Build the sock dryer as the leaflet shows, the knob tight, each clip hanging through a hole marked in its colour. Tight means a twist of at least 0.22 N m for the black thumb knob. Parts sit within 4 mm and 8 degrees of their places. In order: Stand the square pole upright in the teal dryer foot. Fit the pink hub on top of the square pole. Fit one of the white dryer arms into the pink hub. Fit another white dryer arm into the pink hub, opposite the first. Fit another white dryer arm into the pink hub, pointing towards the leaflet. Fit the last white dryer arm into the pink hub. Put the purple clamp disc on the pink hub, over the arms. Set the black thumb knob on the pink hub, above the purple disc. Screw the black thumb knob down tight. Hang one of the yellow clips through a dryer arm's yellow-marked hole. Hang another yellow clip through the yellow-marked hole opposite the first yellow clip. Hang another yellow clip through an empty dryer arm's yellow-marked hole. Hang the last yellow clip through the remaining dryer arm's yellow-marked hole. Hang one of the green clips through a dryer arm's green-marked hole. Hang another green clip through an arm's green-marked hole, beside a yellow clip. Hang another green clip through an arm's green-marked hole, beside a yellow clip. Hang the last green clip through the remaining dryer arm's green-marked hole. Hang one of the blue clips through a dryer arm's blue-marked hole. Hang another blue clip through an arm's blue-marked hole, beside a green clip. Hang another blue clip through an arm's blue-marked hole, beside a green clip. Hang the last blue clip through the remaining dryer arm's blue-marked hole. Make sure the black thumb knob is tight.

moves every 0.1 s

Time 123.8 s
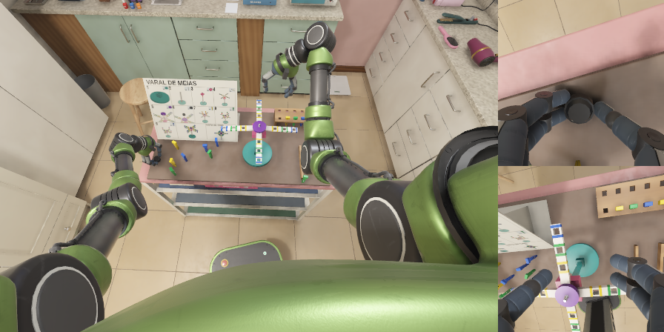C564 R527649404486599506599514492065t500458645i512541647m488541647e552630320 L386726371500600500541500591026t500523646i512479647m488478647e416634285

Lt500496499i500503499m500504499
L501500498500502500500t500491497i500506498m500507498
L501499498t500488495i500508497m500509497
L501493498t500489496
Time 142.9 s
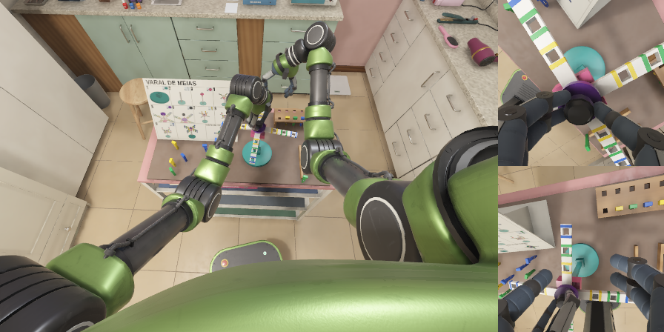C564 R526649404486599506599515492065t500458645i512541647m488541647e551630320 L510668380499600499577502563024t500521645i512480646m488478647e466632289

L501498499500568499500t500495499i500503500m500505499
L501498499500552498500t500499500i500501500m500501500
L501498499500529498500t500501500i500499500m500499500
L499498499500497499500t500502500i500498500m500498500
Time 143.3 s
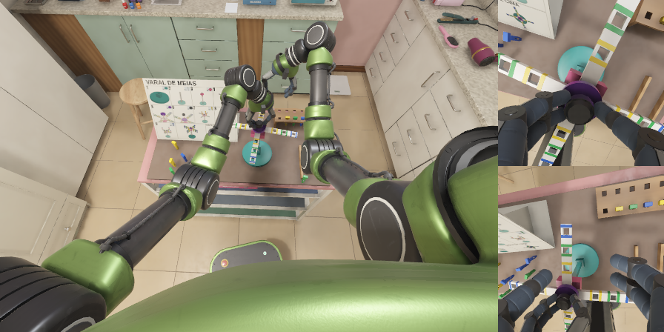C564 R526649404486599506599515492065t500458645i512541647m488541647e551630319 L510668379499600500599501516027t500522645i512479646m488477647e465627296

L499498498500473500500t500503500i500496500m500496500
L498499498500457500500m500497500
L499499498501451500500
L498499498501449500500t500502500i500498500
